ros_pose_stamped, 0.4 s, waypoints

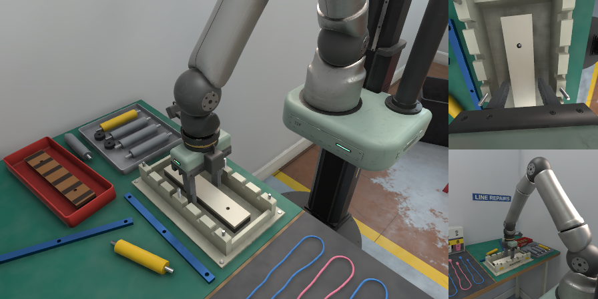R 490 6 33, 0 0 -100, -100 -2 0, 56. Base. Camera 786 392 539, -52 -57 -64, -73 68 -1
pose: {position: {x: 0.4904, y: 0.0056, z: 0.0326}, orientation: {x: 0.713, y: -0.701, z: 0.001, w: 0.001}}
gripper: {position: 0.0556}
base: {forward: 0.0000, left: 0.0000, turn_left: 0.000}

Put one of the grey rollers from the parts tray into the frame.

pose: {position: {x: 0.4899, y: -0.0222, z: 0.0555}, orientation: {x: 0.780, y: -0.626, z: 0.001, w: 0.000}}
gripper: {position: 0.0296}
base: {forward: 0.0000, left: 0.0004, turn_left: 0.001}
